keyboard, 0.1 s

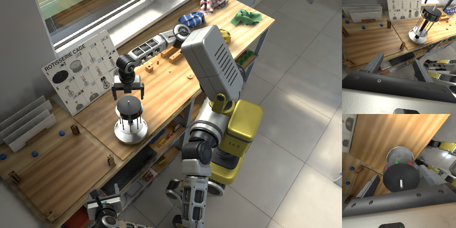R -127 1012 812, 0 100 0, 100 0 9, 110. L -181 1024 373, -22 57 79, 96 0 27, 80. Base. Camera 1276, 5 81 58, 100 -7 0

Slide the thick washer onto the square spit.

R> r10 w2
